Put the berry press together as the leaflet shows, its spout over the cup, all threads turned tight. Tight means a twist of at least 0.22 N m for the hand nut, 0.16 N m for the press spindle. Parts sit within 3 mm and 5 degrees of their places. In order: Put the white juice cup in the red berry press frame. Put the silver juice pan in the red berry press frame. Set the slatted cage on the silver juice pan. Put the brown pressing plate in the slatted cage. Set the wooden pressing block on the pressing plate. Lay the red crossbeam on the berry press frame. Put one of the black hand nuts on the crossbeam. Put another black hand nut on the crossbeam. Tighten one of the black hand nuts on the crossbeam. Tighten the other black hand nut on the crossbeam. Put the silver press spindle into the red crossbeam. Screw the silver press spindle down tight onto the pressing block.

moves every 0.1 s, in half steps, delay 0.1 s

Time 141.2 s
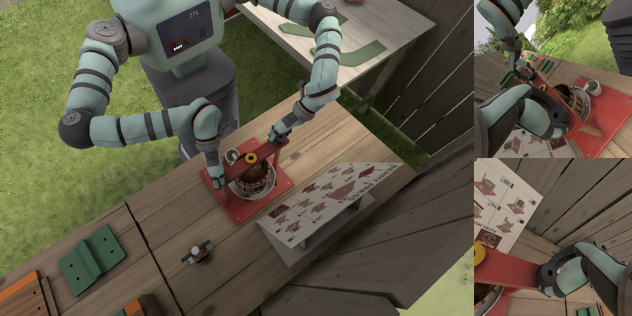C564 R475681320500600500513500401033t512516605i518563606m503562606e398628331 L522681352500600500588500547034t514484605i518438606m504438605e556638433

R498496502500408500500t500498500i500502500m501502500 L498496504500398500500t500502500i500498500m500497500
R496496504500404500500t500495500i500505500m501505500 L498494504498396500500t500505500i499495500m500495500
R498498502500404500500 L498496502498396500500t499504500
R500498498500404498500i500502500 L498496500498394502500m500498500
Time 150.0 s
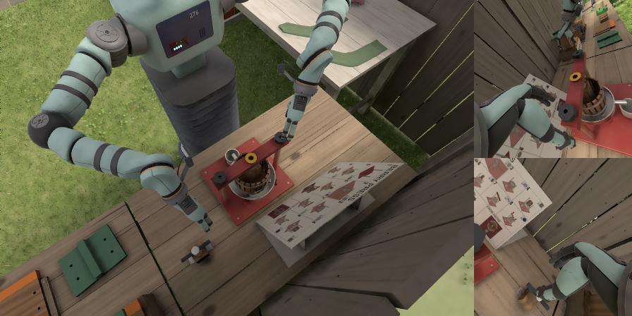C564 R460688287500600501564500424046t512510605i518569605m504569605e377634333 L527671358482598502511500599070t513502605i518420606m503419606e564620450

R467570445500510500500 L530508537501464512500
R470574453500508500500 L540514546499464512500
R475574461498508500500 L546520553497466510500
R483564474 L549524559497466510500
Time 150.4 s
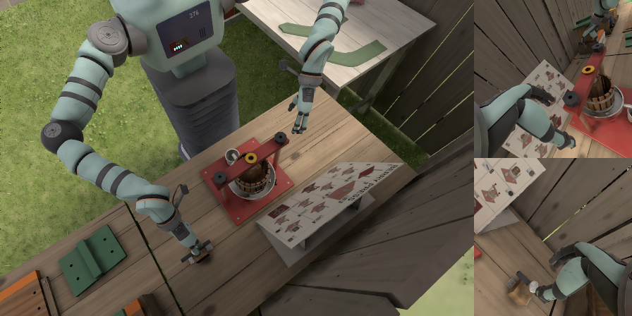C564 R454702277500600501560501420046t512510605i518569605m504569605e379641334 L533674365474597497487500599070t513502605i518420606m503419606e566620459

R491550489 L554526562497466510500
R496526498 L556528566497466510500
L556530566497468510500
R500498502 L547524555497472508500
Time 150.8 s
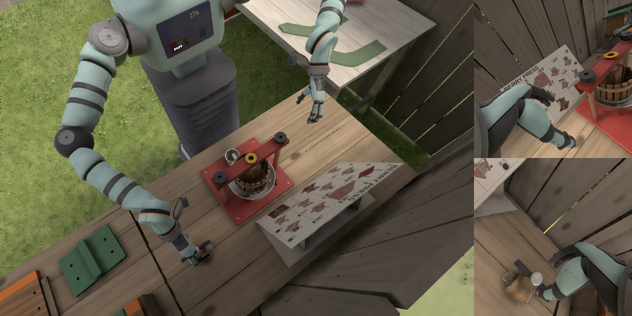C564 R451713272500600500558500419046t512510605i518569605m504569605e381647334 L545680377469594487462500592070t513502605i518420606m503419606e567621475

R500498502500502500500 L533518540498480504500
L517510522500490502500
hold
L498496500500500500500
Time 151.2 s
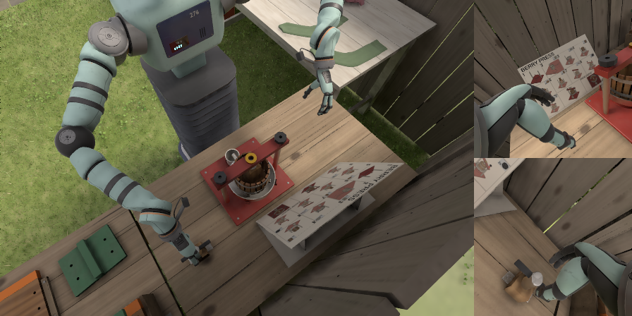C564 R452713272500600500557500418046t512510605i518569605m504569605e382648334 L553684386467592480448500585070t513502605i518420606m503419606e567622485

hold
L498496502
hold
R498506502
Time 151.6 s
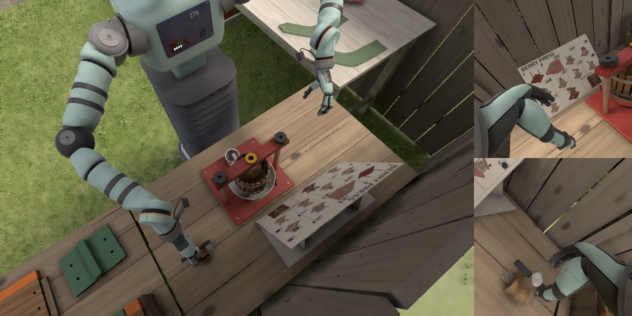C564 R452713272500600500557500418046t512510605i518569605m504569605e382648334 L553684386467592480448500585070t513502605i518420606m503419606e567622485

R498526502
R498540502
R498544502
R500540502
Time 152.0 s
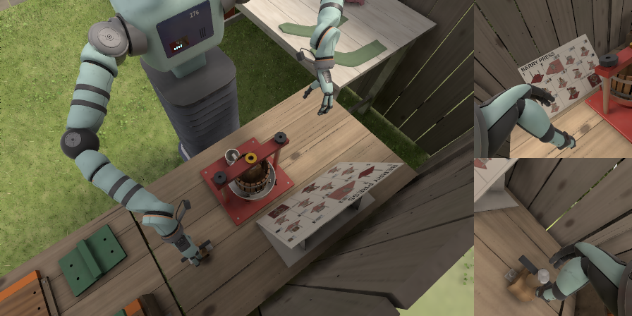C564 R452720272500600501557501418046t512510605i518569605m504569605e383651334 L553684386467592480448500585070t513502605i518420606m503419606e567622485

R500530502
R498516502
R498506504
hold
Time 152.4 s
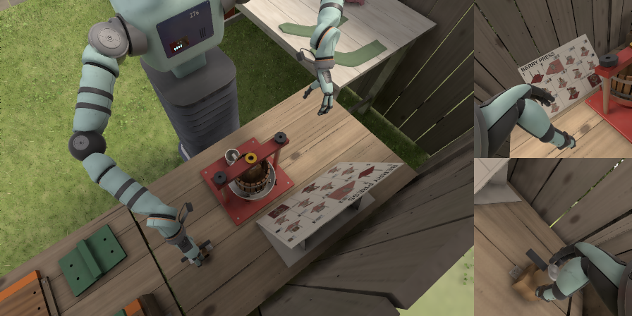C564 R452726272500600500557500418046t512510605i518569605m504569605e385655335 L553684386467592480448500585070t513502605i518420606m503419606e567622485

R498496502
Rt501505500i500495500m500495500
hold
Ri500495500m500495500
Rt500504500i500495500m500495500
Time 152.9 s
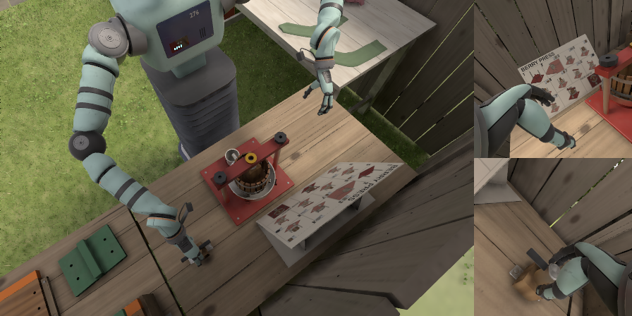C564 R452727272500600500557500418040t513513605i518565606m504565605e385655335 L553684386467592480448500585070t513502605i518420606m503419606e567622485

Rt500504500i500494500m500495500
Rt500504500i500494500m500495500
Rt500505500i500494500m500495500
Rt500505500i500494500m500495500
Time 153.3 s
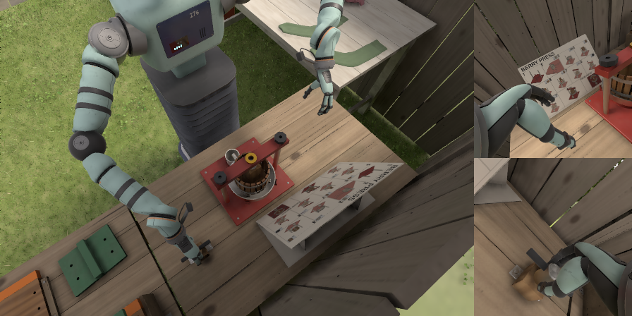C564 R452727272500600500557500418028t513517605i518558606m504559605e385655335 L553684386467592480448500585070t513502605i518420606m503419606e567622485

Rt500505500i500499500m500495500
Rt500500499m500495500
Rt500504499i500495499m500499499
Rt501511497i499490497m500497498
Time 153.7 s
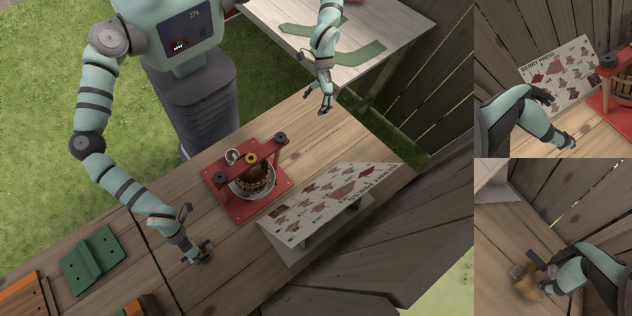C564 R452726272500600500557500418024t513519605i518557606m504555606e385655335 L553684386467592480448500585070t513502605i518420606m503419606e567622485

Rt501515497i499488497m500496498
hold
R498496502
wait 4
R498496500
hold
hold
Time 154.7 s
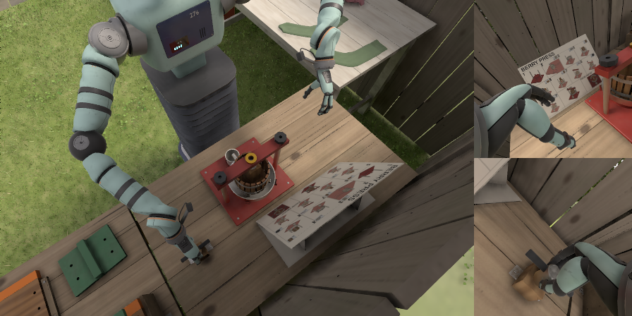C564 R452727272500600500557500418022t513521605i517555606m503554605e385655335 L553684386467592480448500585070t513502605i518420606m503419606e567622485

hold
R498476502
R498456502
R498438502
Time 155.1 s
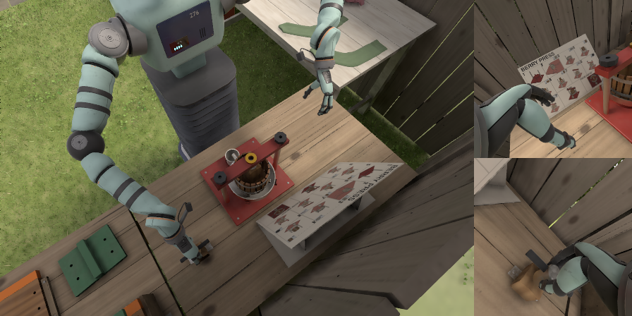C564 R451724272500600500557500418022t512520605i517555606m503554605e385654335 L553684386467592480448500585070t513502605i518420606m503419606e567622485

R498428502t501515496m500496498
R503432508500502500500t501517495i500488496m500495498
R510438513t502519495i500487496m500494498e495464495
R519432522500502500500t502519494i500486495
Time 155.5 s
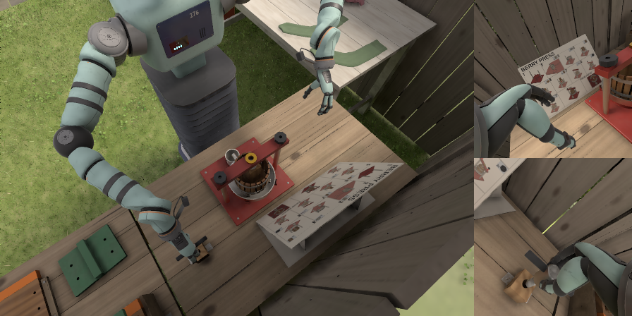C564 R452710273500600500557500418021t512521604i518555606m503554605e381647334 L553684386467592480448500585070t513502605i518420606m503419606e567622485

R528420531500504500500
R535412540500506500500
R540408548500506500500
R544408551500506500500
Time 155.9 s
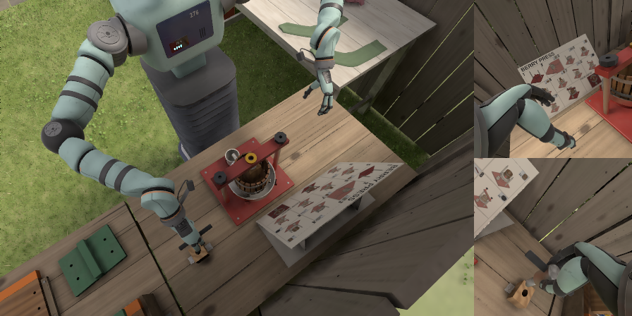C564 R459693280500600500554500416021t512521604i519554605m503554605e380638333 L553684386467592480448500585070t513502605i518420606m503419606e567622485

R546410553500508500500
R547416559500508500500
R550422563500506500500
R550426569500506500500
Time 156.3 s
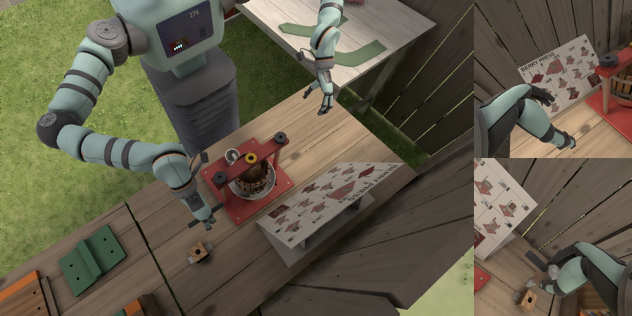C564 R469675292500600499549499413021t512521604i519554605m503554605e384630332 L553684386467592480448500585070t513502605i518420606m503419606e567622485

R553432572502508500500
R553440576502508500500t504519494
R554446582500508502500e561454503
R554452584500510502500
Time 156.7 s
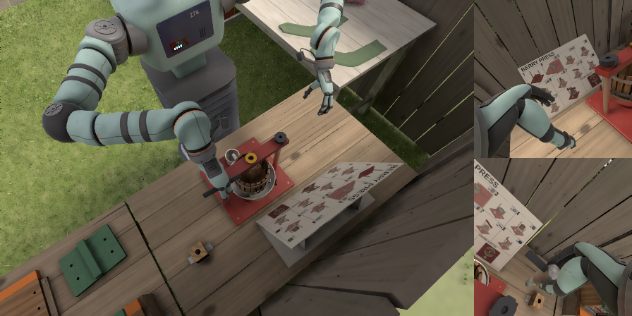C564 R481661308500600500544500410021t512521604i519554605m503554605e394621332 L553684386467592480448500585070t513502605i518420606m503419606e567622485

R554458584500510500500
R550470581500510500500
R543484575500512500500
R534502565500512500500
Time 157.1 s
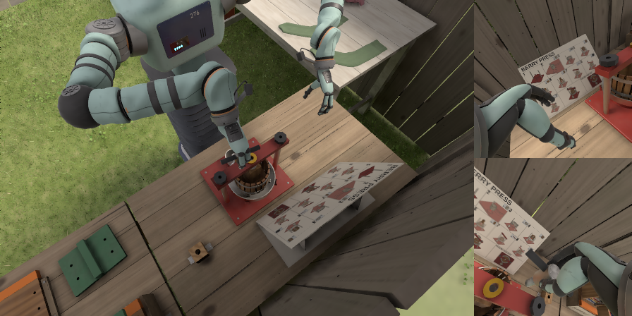C564 R494654328499600499535499406021t513521604i519554605m503554605e412610336 L553684386467592480448500585070t513502605i518420606m503419606e567622485

R526518553500510500500
R516530534500506500500
R506532517500504498500
R499518508
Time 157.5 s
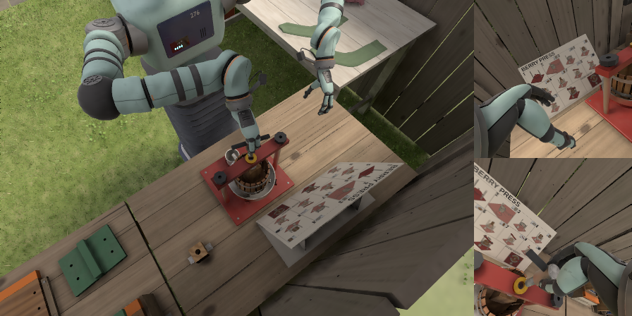C564 R499659336499600499530499405021t513521604i519554605m503554605e419609338 L553684386467592480448500585070t513502605i518420606m503419606e567622485

hold
R496496500
hold
hold
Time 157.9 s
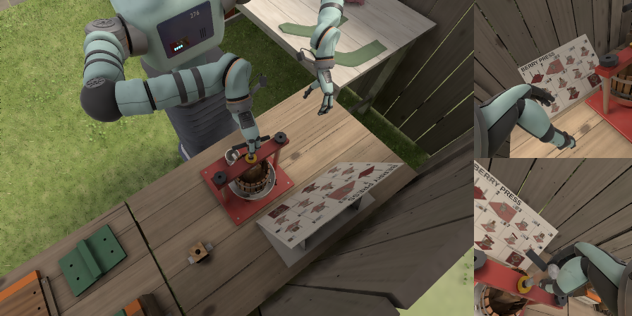C564 R499661336500600499529499404021t513521604i519554605m503554605e420611338 L553684386467592480448500585070t513502605i518420606m503419606e567622485

hold
hold
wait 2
R494500499502498500500
R494504497504496500500
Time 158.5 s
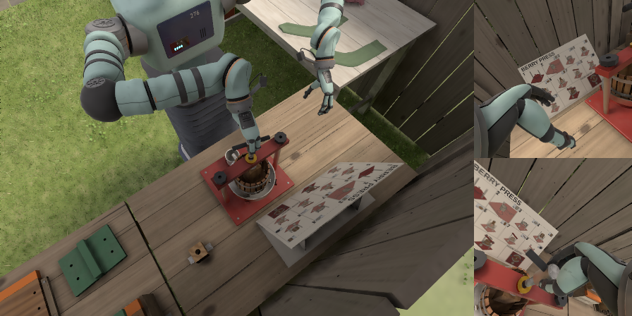C564 R499661336500600499530499405021t513521604i519554605m503554605e420611337 L553684386467592480448500585070t513502605i518420606m503419606e567622485

R496508498
R496512500
R498512500
R498512500
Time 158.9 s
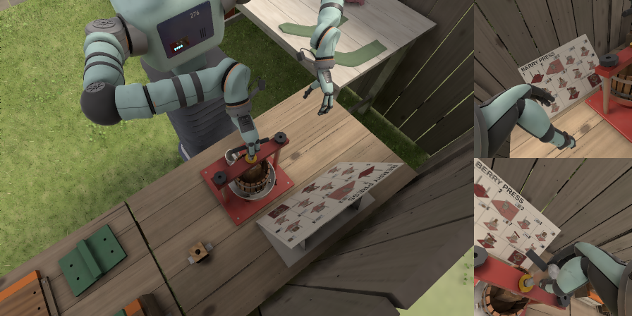C564 R499664336500600501531501405021t513521604i519554605m503554605e419613337 L553684386467592480448500585070t513502605i518420606m503419606e567622485

Rt501519494i498486495m501494497
hold
hold
R496502500
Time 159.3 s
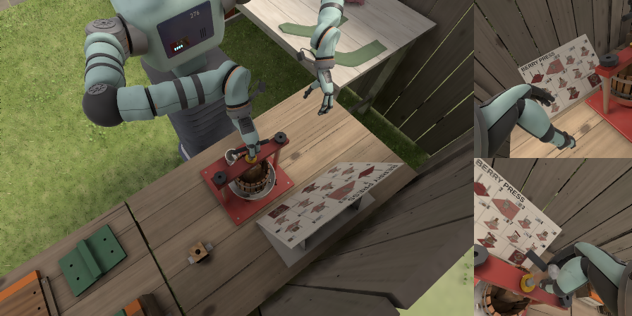C564 R499666335500600501531501405021t513521604i518554605m504554605e419614337 L553684386467592480448500585070t513502605i518420606m503419606e567622485

R496508500
R496512500
R496510500500504500500
R496504500500524500500
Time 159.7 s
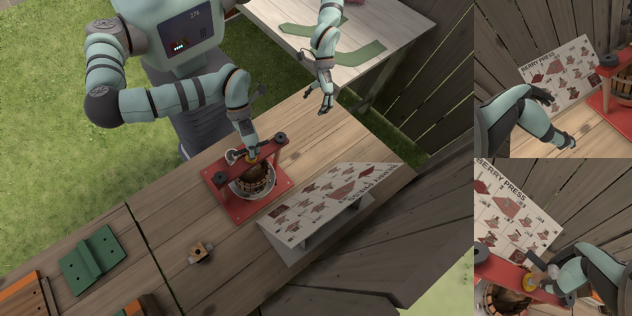C564 R499668336500600501531501405021t513520604i518554605m504553604e419615336 L553684386467592480448500585070t513502605i518420606m503419606e567622485

R494500501500546500500
R494500501500556500500
R494500501500554500500
R494500501500534500500
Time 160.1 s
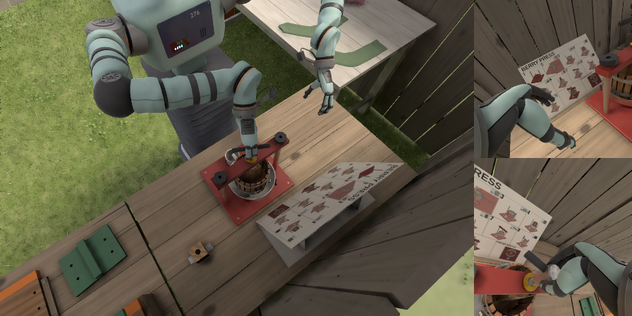C564 R499669336500600501498501400021t512521604i518554605m504554604e426611340 L553684386467592480448500585070t513502605i518420606m503419606e567622485

Rt504519495
hold
hold
Rt502515496i499490497m500496499
